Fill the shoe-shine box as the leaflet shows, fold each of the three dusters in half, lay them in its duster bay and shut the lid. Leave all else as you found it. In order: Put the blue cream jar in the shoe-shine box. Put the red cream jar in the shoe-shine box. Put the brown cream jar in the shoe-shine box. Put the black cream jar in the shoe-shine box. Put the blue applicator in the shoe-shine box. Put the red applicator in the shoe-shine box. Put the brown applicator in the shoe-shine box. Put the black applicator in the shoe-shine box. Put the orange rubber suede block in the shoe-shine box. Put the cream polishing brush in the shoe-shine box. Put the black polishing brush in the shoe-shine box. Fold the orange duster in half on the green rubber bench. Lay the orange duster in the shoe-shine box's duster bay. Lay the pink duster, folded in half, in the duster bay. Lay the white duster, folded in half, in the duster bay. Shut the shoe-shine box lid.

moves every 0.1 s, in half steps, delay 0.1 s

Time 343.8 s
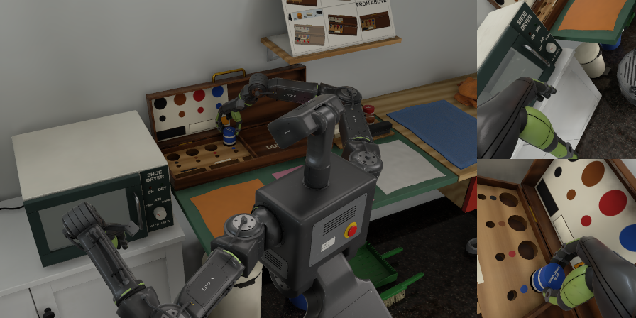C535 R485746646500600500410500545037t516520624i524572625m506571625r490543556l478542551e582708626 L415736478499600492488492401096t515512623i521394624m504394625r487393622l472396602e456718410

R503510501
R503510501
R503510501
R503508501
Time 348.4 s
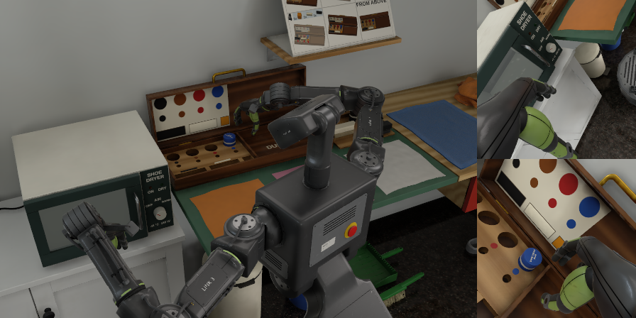C535 R503741646488598513433482572057t515511624i524582625m506583625r490541566l479539559e600707623 L415736478499600492488492401096t515512623i521394624m504394625r487393622l472396602e456718410

R590500528498526501500
R590498528499526498500
R588498529499526498500
R587498527500526500500
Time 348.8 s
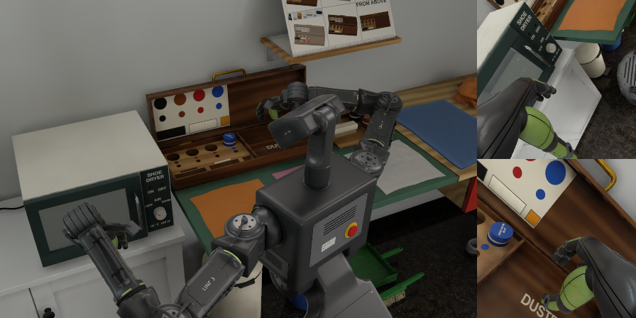C535 R522741651491598516448482584057t515511624i524582625m506583625r490541566l479539559e614710619 L416736478499600492488492401096t515512623i521394624m504394625r487393622l472396602e456718410

R587500527500526500500
R587500527499524498500
R586498529499526498500
R586498529499526498500
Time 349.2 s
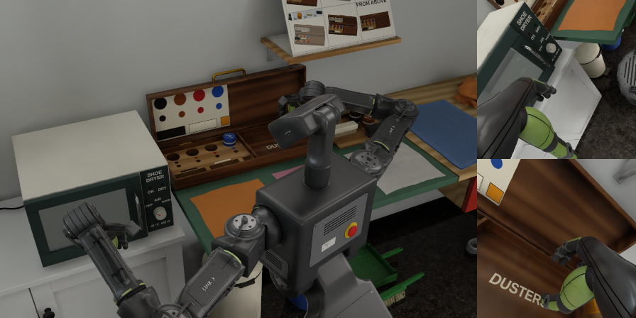C535 R541741657493598517465482592057t515511624i524582625m506583625r490541566l479539559e625713613 L416736478499600492488492401096t515512623i521394624m504394625r487393622l472396602e456718410

R585500532499524498500
R584502536499524498500
R581502540500522500500
R580502542500522500500
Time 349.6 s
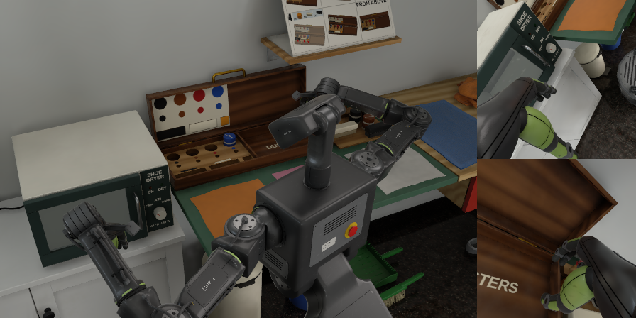C535 R561741665497598517485482597057t515511624i524582625m506583625r490541566l479539559e636717605 L416736478499600492488492401096t515512623i521394624m504394625r487393622l472396602e456718410

R581502544499522498500
R581500544499522498500
R581500544499522498500
R581502544499520498500
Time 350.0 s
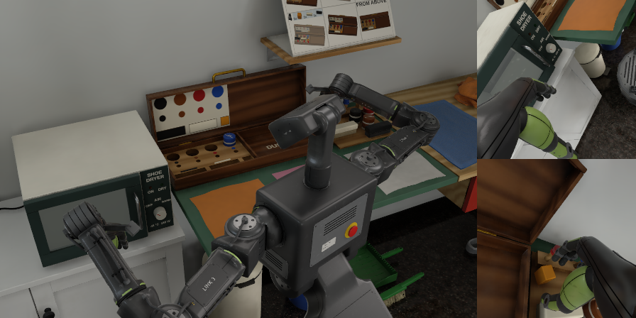C535 R579741674500599517500483599057t515511624i524582625m506583625r490541566l479539559e640719601 L416736478499600492488492401096t515512623i521394624m504394625r487393622l472396602e456718410

R581502544500520500500
R578500543500522500500
R578500543499522498500
R578502543499522498500
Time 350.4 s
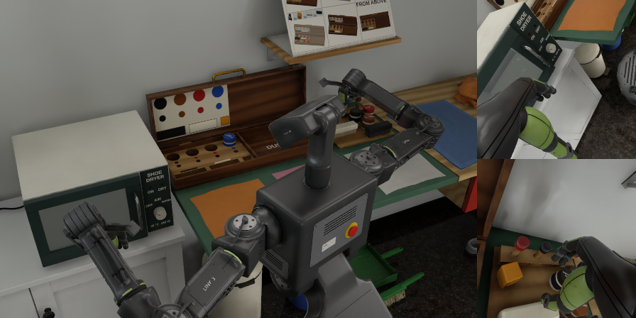C535 R595742682502599516514484598057t515511624i524582625m506583625r490541566l479539559e642720598 L416736478499600492488492401096t515512623i521394624m504394625r487393622l472396602e456718410

R581502544500522500500
R578500543500520500500
R576502542497520499500
R564508540496518500500
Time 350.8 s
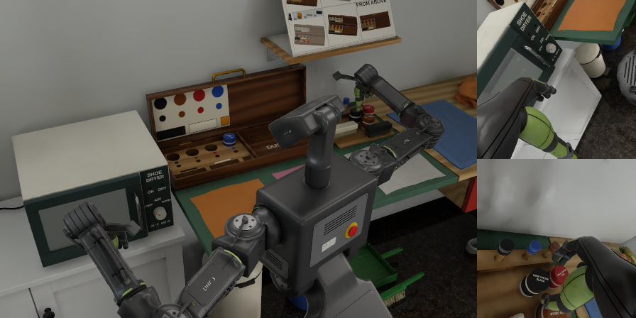C535 R614742692505599514531485594057t515511624i524582625m506583625r490541566l479539559e642720599 L416736478499600492488492401096t515512623i521394624m504394625r487393622l472396602e456718410

R550516535494512500500
R531524527491508504500
R516530520489504504500
R507532512489500504500
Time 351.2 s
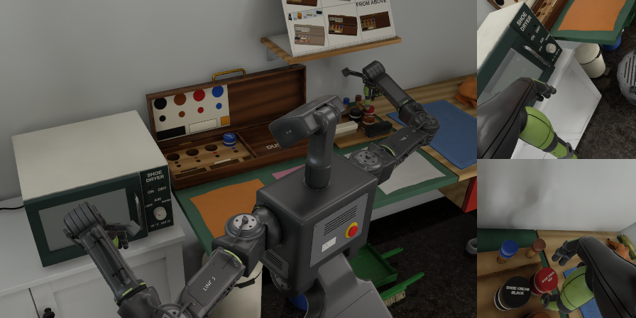C535 R622747698503600506537493593057t515511624i524582625m506583625r490541566l479539559e638719602 L416736478499600492488492401096t515512623i521394624m504394625r487393622l472396602e456718410

R500530506489498504500
R499522503491498504500
R499514503
R498506501498500501500
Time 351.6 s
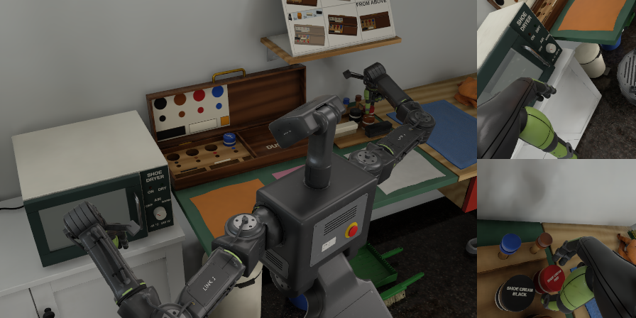C535 R622753698500600500536500593057t515511624i524582625m506583625r490541566l479539559e637719604 L416736478499600492488492401096t515512623i521394624m504394625r487393622l472396602e456718410

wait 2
R498498501
hold
R498500501
R496500501
hold
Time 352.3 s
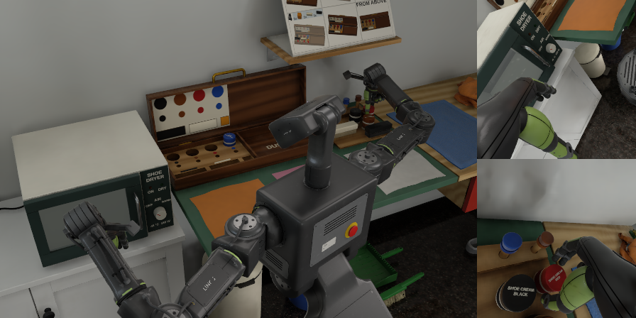C535 R622753698500600500536500593057t515511624i524582625m506583625r490541566l479539559e637719604 L416736478499600492488492401096t515512623i521394624m504394625r487393622l472396602e456718410

R496500501
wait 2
Rt500505500i500495500m500495500
hold
Rt500505500i500495500m500495500
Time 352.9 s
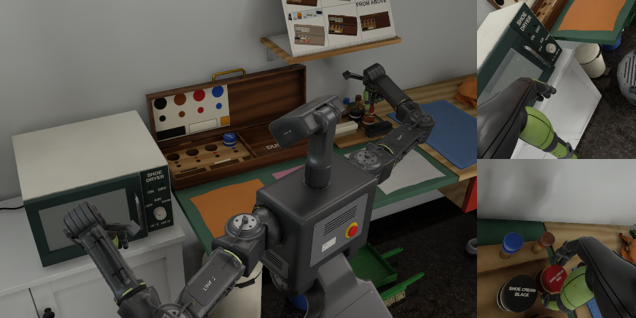C535 R622753698500600500536500593052t515513624i524580625m506581625r490541566l479539559e637719604 L416736478499600492488492401096t515512623i521394624m504394625r487393622l472396602e456718410

Rt500504500i500495500m500495500
Rt500504500i500495500m500495500
Rt500504500i500495500m500495500
Rt500504500i500495500m500495500
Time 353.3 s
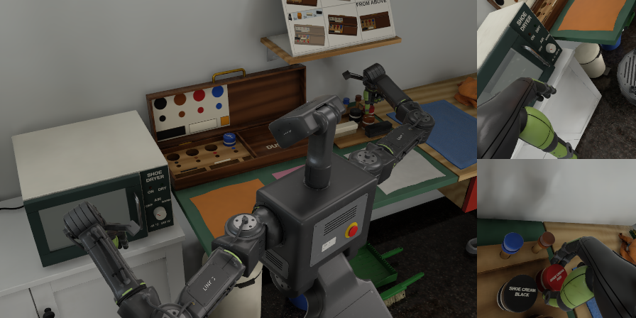C535 R622753698500600500536500593042t515518624i524573625m506575625r490541566l479539559e637719604 L416736478499600492488492401096t515512623i521394624m504394625r487393622l472396602e456718410

Rt500499500i500495500m500501500
Rt500506499i499498500m500498499r500500499
Rt501515497i499496499m500494498r500500497l500500498
Rt502521495i499493498m500491497l501500497
Rt502516497i499493498m500493498r500500497
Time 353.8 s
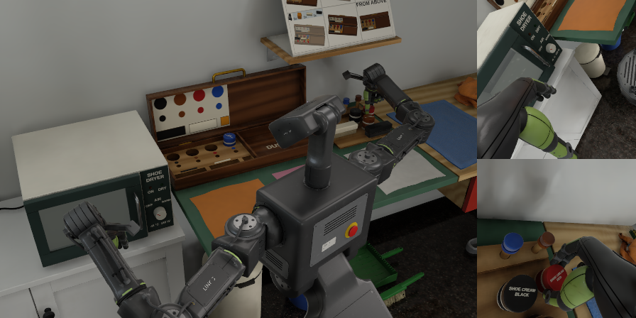C535 R622753698500600500536500593039t515519624i524571626m506573625r490541565l479539559e637719604 L416736478499600492488492401096t515512623i521394624m504394625r487393622l472396602e456718410

Rt501516497i499492498m500491498r500500497l501501497
Rr500500497
Rr500500497l500500498
Rr500500497l500500498
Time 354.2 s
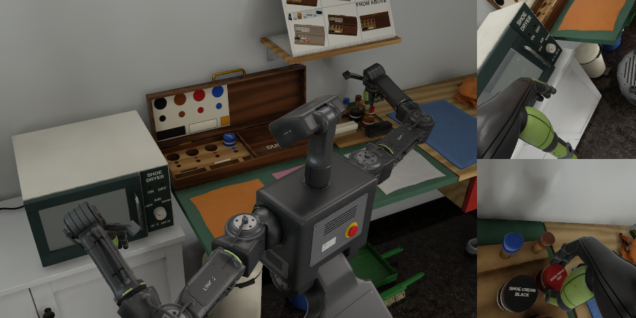C535 R622753698500600500536500593038t515520624i524571625m506573625r490541561l479540555e637719604 L416736478499600492488492401096t515512623i521394624m504394625r487393622l472396602e456718410

hold
R498496501r500501497l500501498
R497486499502500499500
R497472497506500498500
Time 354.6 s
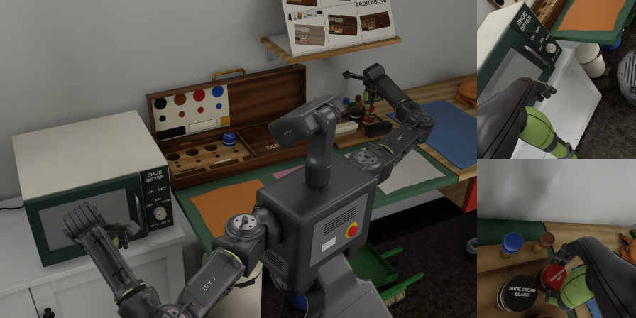C535 R622753698500600500536500593038t515520624i524571625m506573625r490541558l479540553e637719604 L416736478499600492488492401096t515512623i521394624m504394625r487393622l472396602e456718410

R498458494511498494500r499501499l500501499
R496450489516494492500
R493448481521492492500t501519496i499491498m500490497r499501499
R483452477521490494500t501522495i499490498m500489497r500501499
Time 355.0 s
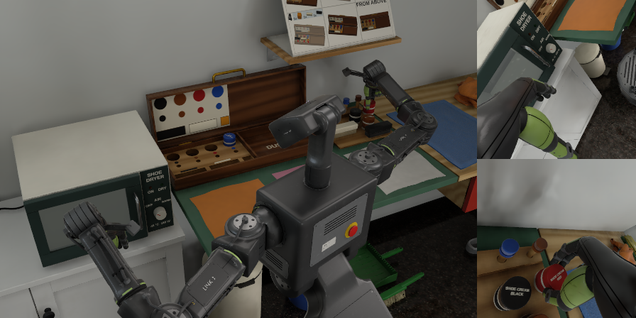C535 R622744697505599509533490594038t515520624i524571625m506573625r490542557l478542551e640719600 L416736478499600492488491401096t515512623i521394624m504394625r487393622l472396602e456718410

R461468472516486496500t501523495i499489498
R440482467507482497500m500488497
R426494462502480499500m499488496
R419498460500478500500
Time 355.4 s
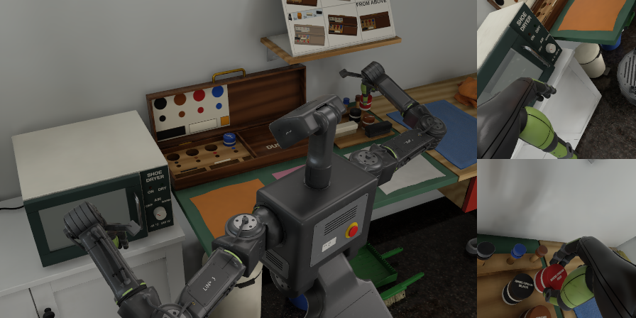C535 R613738690506598520523479595037t515520624i525571625m507573625r490543556l478542551e644720596 L416736478499600492488492401096t515512623i521394624m504394625r487393622l472396602e456718410

R419498460498478501500
R416498459498478501500
R416498459498478501500
R417500461498478501500
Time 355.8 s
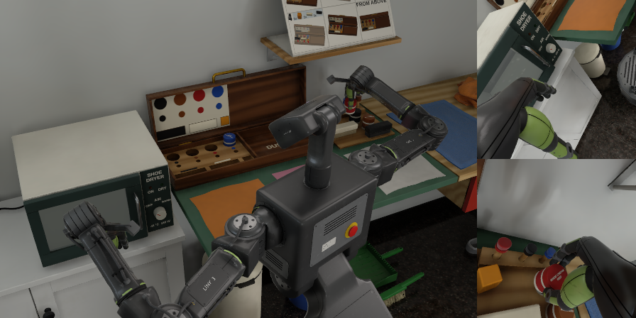C535 R597738683503598521509479597037t515520624i524570625m506573625r490543556l478542551e644720596 L416736478499600492488492401096t515512623i521394624m504394625r487393622l472396602e456718410

R417500461498478501500
R419498460500478500500
R419498460500478500500
R417500461498478501500
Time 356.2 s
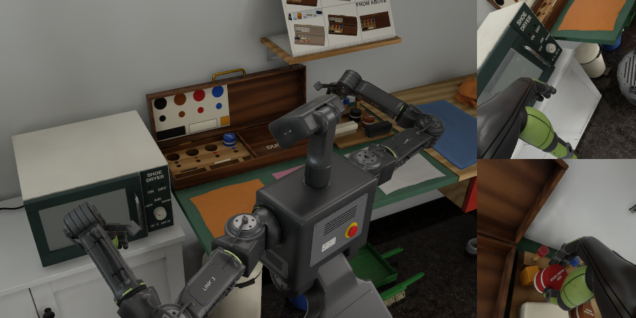C535 R578738673500598521491479597037t515520624i524570625m506573625r490543556l478542551e641719600 L416736478499600492488492401096t515512623i521394624m504394625r487393622l472396602e456718410

R417500461498480501500
R419498460498480501500
R419498460498478501500
R417500463500478500500e468486527 Le501500502
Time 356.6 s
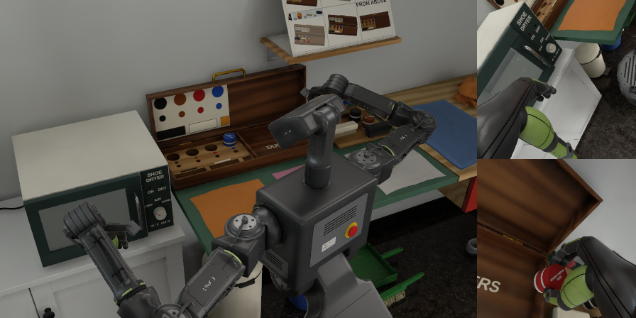C535 R562738665497598520478480595037t515520624i524570625m506573625r490543556l478542551e637719604 L416736478499600492488492401096t515512623i521394624m504394625r487393622l472396602e456718410

R414500466500478500500
R414498471498480501500
R412502471498480501500
R413500473498480501500e446488533
